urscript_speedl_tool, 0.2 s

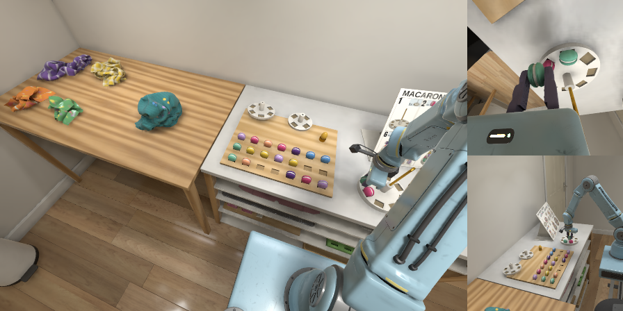R 472 612 335, 0 100 0, 54 0 84, 24. Base. Camera 712, 0 82 57, 100 0 0

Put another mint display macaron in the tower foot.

speedl(in_tool([-0.244, -0.033, 0.012, 0.04, -0.02, 0.11]), a=5)
rq_move(191)
set_base([0.000, 0.000, 0.00])
